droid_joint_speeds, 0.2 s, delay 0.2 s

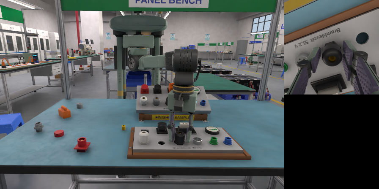R joints -37 96 90 48 86 94 10, 893 149 53, 0 0 -100, -37 -93 0, 40. Torso joints 598. Base. Camera 1429 16 336, -97 1 -26, 1 100 1

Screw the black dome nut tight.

[0.00, 0.02, 0.04, -0.01, -0.05, -0.01, -1.91, 0.75, 0.000, 0.000, 0.000, 0.00]
